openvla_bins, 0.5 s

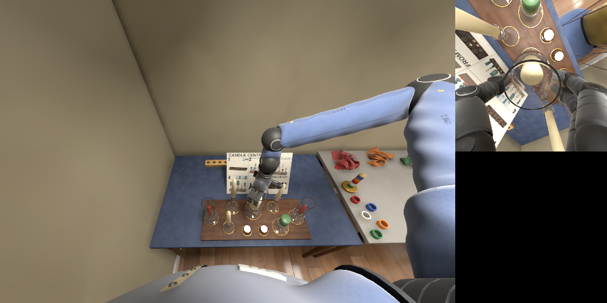R 162 216 788, -1 68 73, -59 59 -56, 81, tips 0 -52 176, 15 51 178, -15 52 178. Base. Camera 983, 0 -68 -74

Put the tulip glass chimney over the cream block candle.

128 128 129 128 129 127 110 128 128 128 128 128 128 128 128 128 128 128 128
